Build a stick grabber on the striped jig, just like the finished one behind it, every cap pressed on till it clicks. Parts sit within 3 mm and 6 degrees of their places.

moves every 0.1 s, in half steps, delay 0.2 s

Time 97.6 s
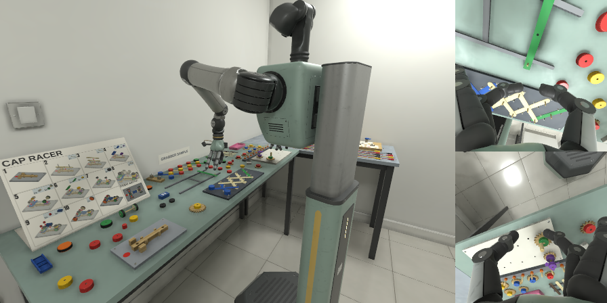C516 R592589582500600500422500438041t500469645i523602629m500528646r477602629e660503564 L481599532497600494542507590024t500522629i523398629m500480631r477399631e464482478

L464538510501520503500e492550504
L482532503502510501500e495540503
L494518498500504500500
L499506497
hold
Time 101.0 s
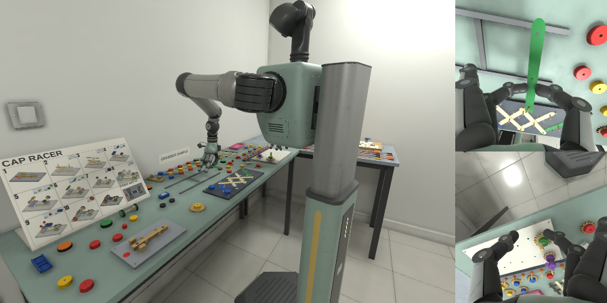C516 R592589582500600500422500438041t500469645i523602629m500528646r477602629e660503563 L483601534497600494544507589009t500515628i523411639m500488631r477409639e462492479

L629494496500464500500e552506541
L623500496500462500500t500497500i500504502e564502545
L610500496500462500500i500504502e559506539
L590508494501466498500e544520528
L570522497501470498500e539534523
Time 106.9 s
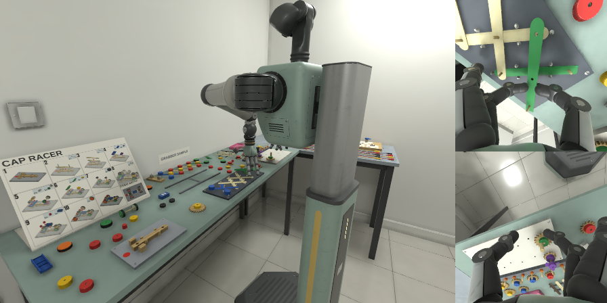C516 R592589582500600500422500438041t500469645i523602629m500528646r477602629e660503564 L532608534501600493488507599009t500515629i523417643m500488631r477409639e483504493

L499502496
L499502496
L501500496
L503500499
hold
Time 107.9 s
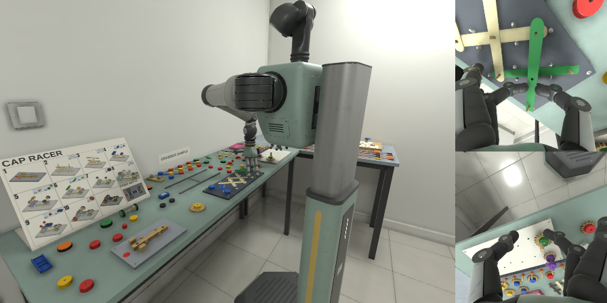C516 R592589582500600500422500438041t500469645i523602629m500528646r477602629e660503564 L532610534500600493490507599009t500515629i523417643m500488631r477409639e483505494

L499504496
L501502498
L501502498
hold
hold
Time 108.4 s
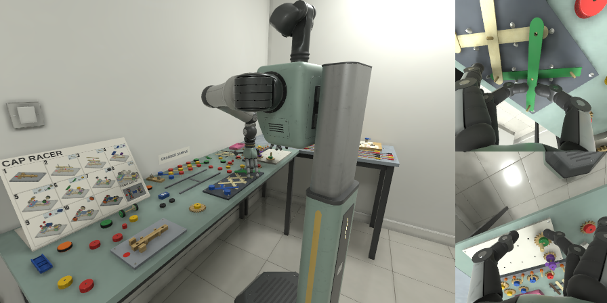C516 R592589582500600500422500438041t500469645i523602629m500528646r477602629e660503564 L532611534500600493490507599009t500515629i523417643m500488631r477409639e483506494

hold
L501494498
L501488498
L499486497
L499486496
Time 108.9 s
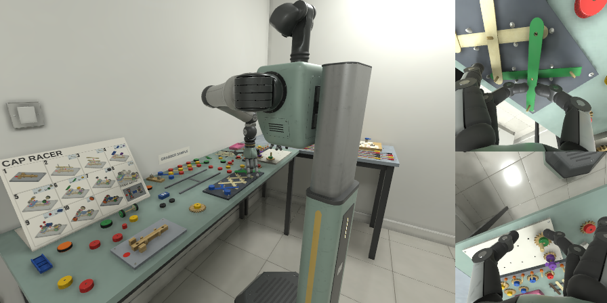C516 R592589582500600500422500438041t500469645i523602629m500528646r477602629e660503564 L532610534500600493490507599009t500515629i523417643m500488631r477409639e483505494

L501488496
L501492498
hold
hold
hold
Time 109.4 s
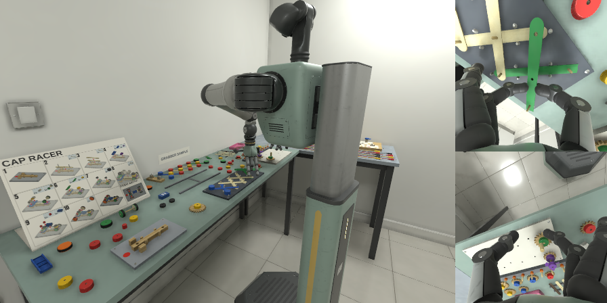C516 R592589582500600500422500438041t500469645i523602629m500528646r477602629e660503564 L532608534500600493490507599009t500515629i523417643m500488631r477409639e483504493

L499500497
L499502497
L499502497
L499502497500502500500
L501502496
hold
L501500498
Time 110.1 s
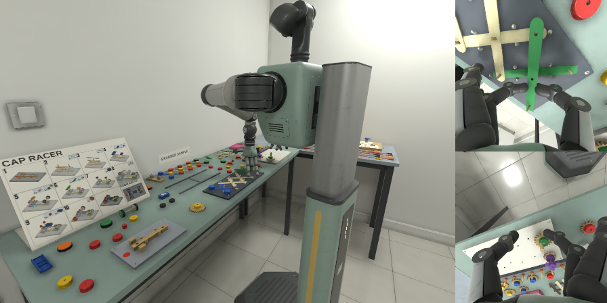C516 R592589582500600500422500438041t500469645i523602629m500528646r477602629e660503564 L531609534500600493491507599009t500515629i523417643m500488631r477409639e483504494

L500500500
L498500499
L497500497
L499502496
L501504496
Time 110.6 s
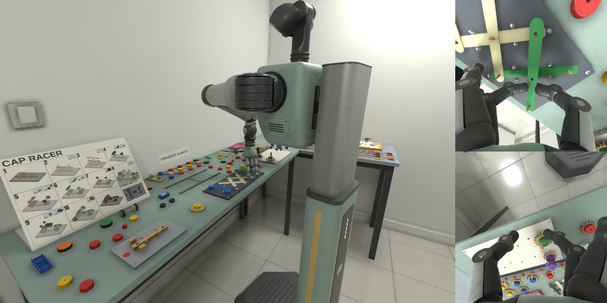C516 R592589582500600500422500438041t500469645i523602629m500528646r477602629e660503564 L531610534500600493491507599009t500515629i523417643m500488631r477409639e483504494

L501506496
L501506496
hold
L501500498
hold
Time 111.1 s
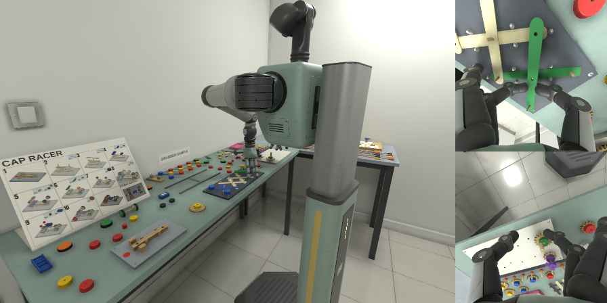C516 R592589582500600500422500438041t500469645i523602629m500528646r477602629e660503564 L532611534500600493491507599009t500515629i523417643m500488631r477409639e483505494

hold
L499498497
hold
hold
hold
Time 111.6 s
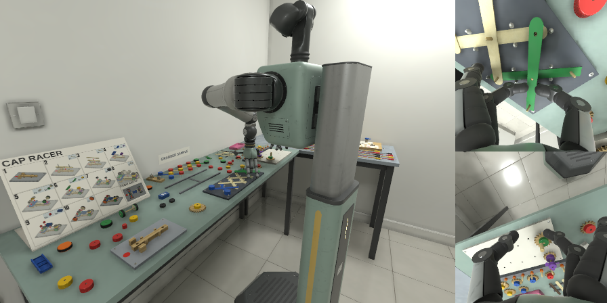C516 R592589582500600500422500438041t500469645i523602629m500528646r477602629e660503564 L532611534500600493491507599009t500515629i523417643m500488631r477409639e483505494

L501496498
L501492498498500499500
L501490498490500499500
L499492497482500499500
L499494497475500499500
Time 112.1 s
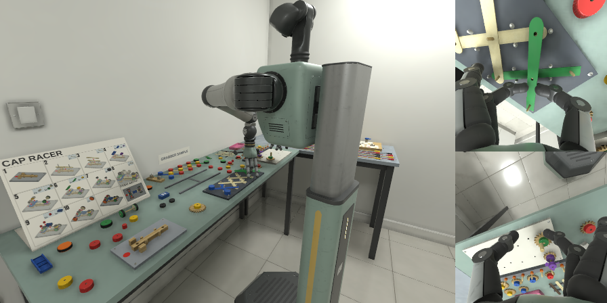C516 R592589582500600500422500438041t500469645i523602629m500528646r477602629e660503564 L532610534501599490491510599009t500515629i523417643m500488631r477409639e484505494

L500496500475500499500
L502496501482500499500e542534513
L499498496486500498500e525550501
L497500491
L498498493498500499500
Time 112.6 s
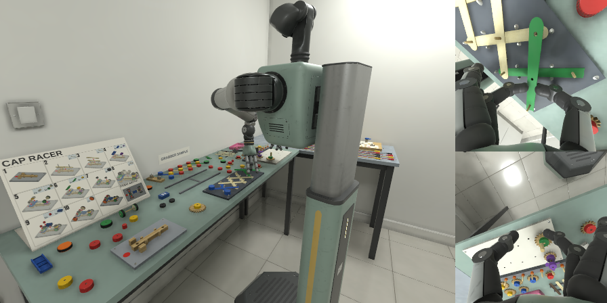C516 R592589582500600500422500438041t500469645i523602629m500528646r477602629e660503564 L532609534503596471491529595009t500515629i523417643m500488631r477409639e494511497

hold
L501498498
hold
hold
hold
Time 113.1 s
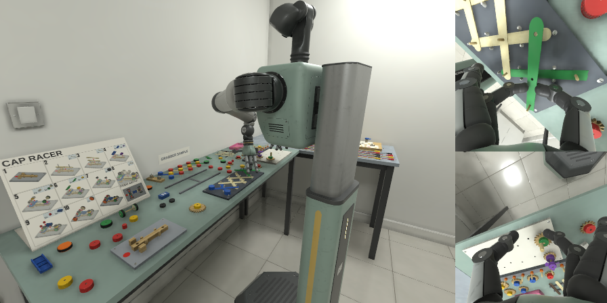C516 R592589582500600500422500438041t500469645i523602629m500528646r477602629e660503564 L531609534503595470491530595009t500515629i523417643m500488631r477409639e494512497

hold
L500500500500496494500
L501500503499494489500
L500500500500496492500e496498501
L501500498
hold
